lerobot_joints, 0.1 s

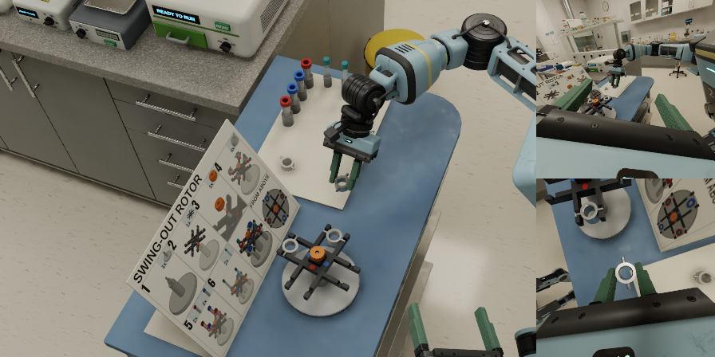R joints 116 65 -86 98 -76 67 -26, 556 -313 1019, 28 42 -86, 84 -55 0, 33. L joints 70 38 -13 120 115 -65 135, 425 116 1226, 6 -100 -7, -93 -3 -37, 110. Torso joints 431. Base. Camera 616 590 2296, 7 -59 -81, -99 4 -11
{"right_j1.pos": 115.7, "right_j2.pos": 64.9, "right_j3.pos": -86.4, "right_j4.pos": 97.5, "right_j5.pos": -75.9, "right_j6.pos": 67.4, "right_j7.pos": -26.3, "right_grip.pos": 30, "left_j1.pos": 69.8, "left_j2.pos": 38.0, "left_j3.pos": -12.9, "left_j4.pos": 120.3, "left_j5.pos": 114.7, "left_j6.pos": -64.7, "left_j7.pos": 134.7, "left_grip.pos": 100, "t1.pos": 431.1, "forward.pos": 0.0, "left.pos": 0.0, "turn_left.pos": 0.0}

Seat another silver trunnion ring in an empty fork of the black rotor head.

{"right_j1.pos": 119.3, "right_j2.pos": 59.8, "right_j3.pos": -88.5, "right_j4.pos": 100.4, "right_j5.pos": -78.1, "right_j6.pos": 66.0, "right_j7.pos": -17.1, "right_grip.pos": 23, "left_j1.pos": 70.4, "left_j2.pos": 38.0, "left_j3.pos": -12.8, "left_j4.pos": 120.3, "left_j5.pos": 114.7, "left_j6.pos": -64.7, "left_j7.pos": 135.0, "left_grip.pos": 100, "t1.pos": 428.9, "forward.pos": 0.0, "left.pos": 0.2, "turn_left.pos": 0.0}
